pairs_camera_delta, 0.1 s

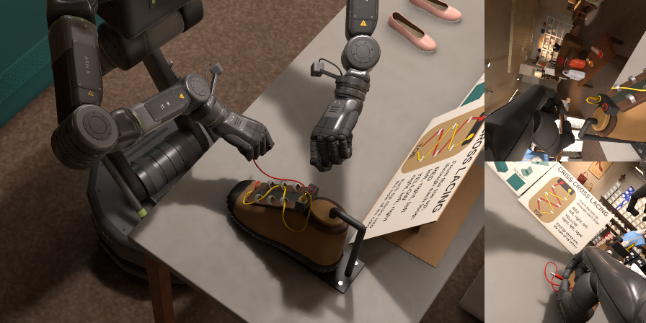R 31 -18 1802, 22 61 76, 92 14 -37, 0, tips 17 38 106, 19 53 109, 7 45 63, -10 43 56, -22 42 51. L 179 15 1555, 20 91 36, 71 -39 59, 5, tips 18 -32 106, 18 -62 108, 6 -43 74, -9 -40 66, -21 -39 60. Base. Camera 1591, 3 -55 -84

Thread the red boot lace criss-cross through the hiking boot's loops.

R: position x=+4 y=+7 z=-17 rotation rx=-0.3 ry=+12.4 rz=+11.1 thumb thumb_x=+1 thumb_y=+12 thumb_z=-6 index index_x=+2 index_y=-11 index_z=-7 middle middle_x=+0 middle_y=+0 middle_z=+0 ring ring_x=+0 ring_y=+0 ring_z=+0 little little_x=+0 little_y=+0 little_z=+1 | L: position x=-7 y=-13 z=+11 rotation rx=+4.9 ry=-3.1 rz=-0.4 grip=+1 thumb thumb_x=+0 thumb_y=+0 thumb_z=+0 index index_x=+0 index_y=+0 index_z=+0 middle middle_x=+0 middle_y=+0 middle_z=+0 ring ring_x=+0 ring_y=+0 ring_z=-1 little little_x=+0 little_y=+0 little_z=+0 | base forward=+0 left=+0 turn_left=+0.0
